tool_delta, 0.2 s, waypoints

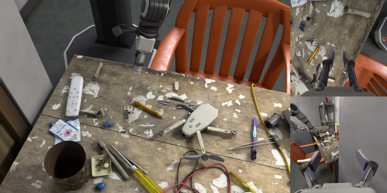R -598 464 952, 68 7 -73, -73 -5 -68, 96. L -61 787 707, -29 93 -22, -5 22 97, 27. Camera 852, -3 80 60, 100 4 0

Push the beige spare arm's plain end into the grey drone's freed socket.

R500500500500500500500 L522508503487498533500
